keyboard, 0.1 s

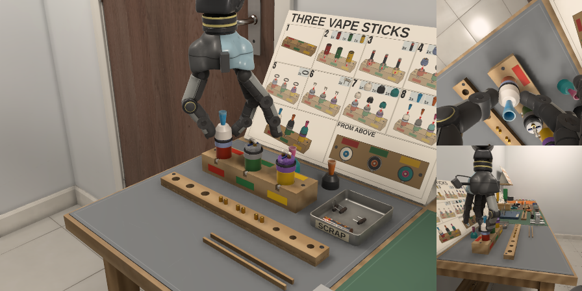R -2 347 849, 0 100 0, 99 0 11, 26, tips 0 -26 176, 30 98 175, 0 24 178, -30 94 176. Camera 448, -1 42 91, 100 3 0

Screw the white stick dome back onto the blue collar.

> e5 x15
